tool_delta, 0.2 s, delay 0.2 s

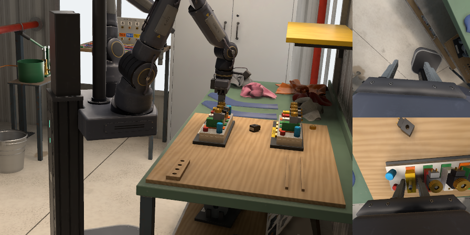R 189 477 1842, -1 100 0, -21 0 -98, 32. L -81 394 2388, 0 100 0, 54 0 -84, 70. Base. Camera 562, 1 27 96, 100 -4 0

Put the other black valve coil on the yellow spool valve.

R500500469500500499500 L500500500 B500500500
